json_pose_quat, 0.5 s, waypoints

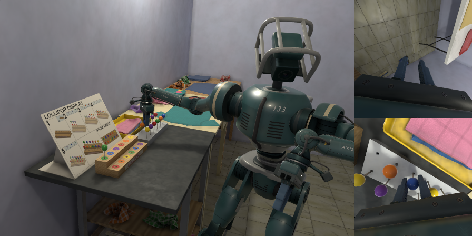R 68 -719 78, 1 1 -100, -36 -93 -1, 25. L 409 217 182, 57 0 -82, 82 1 57, 28. Base. Camera 1122 424 659, -72 -62 -33, -67 74 7
{"right": {"position": [0.068, -0.719, 0.078], "rotation": [0.007, -0.983, 0.184, -0.002], "gripper": 0.025}, "left": {"position": [0.409, 0.217, 0.182], "rotation": [0.214, 0.672, 0.677, 0.211], "gripper": 0.028}, "base": [0.000, 0.000, 0.000]}

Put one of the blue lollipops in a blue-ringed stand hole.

{"right": {"position": [0.068, -0.719, 0.093], "rotation": [0.006, -0.983, 0.184, -0.002], "gripper": 0.020}, "left": {"rotation": [0.213, 0.672, 0.677, 0.211]}}
